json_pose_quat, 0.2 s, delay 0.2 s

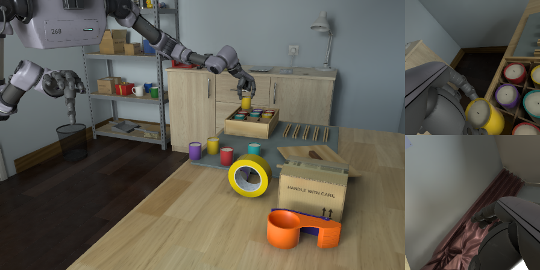R 475 -244 295, 80 -29 -53, 53 -7 84, 96, tips 15 -12 123, 26 105 124, 5 106 125, -16 106 122, -40 102 103. L 397 655 130, 0 0 -100, -32 -95 0, 25, tips 14 -19 124, 23 -73 125, 5 -45 62, -12 -43 55, -28 -40 51. Base. Camera 1226 -632 496, -61 71 -35, 76 65 -2
{"right": {"position": [0.475, -0.244, 0.295], "rotation": [0.412, 0.687, 0.541, 0.256], "gripper": 0.096, "thumb": [0.015, -0.012, 0.123], "index": [0.026, 0.105, 0.124], "middle": [0.005, 0.106, 0.125], "ring": [-0.016, 0.106, 0.122], "little": [-0.040, 0.102, 0.103]}, "left": {"position": [0.397, 0.655, 0.130], "rotation": [0.002, 0.986, -0.164, -0.001], "gripper": 0.025, "thumb": [0.014, -0.019, 0.124], "index": [0.023, -0.073, 0.125], "middle": [0.005, -0.045, 0.062], "ring": [-0.012, -0.043, 0.055], "little": [-0.028, -0.040, 0.051]}, "base": [0.000, 0.000, 0.000]}

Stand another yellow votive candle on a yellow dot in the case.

{"right": {"position": [0.475, -0.245, 0.296]}, "left": {"position": [0.397, 0.655, 0.087], "gripper": 0.010, "thumb": [0.017, -0.037, 0.120], "index": [0.021, -0.054, 0.120], "middle": [0.005, -0.044, 0.063], "little": [-0.027, -0.040, 0.051]}}
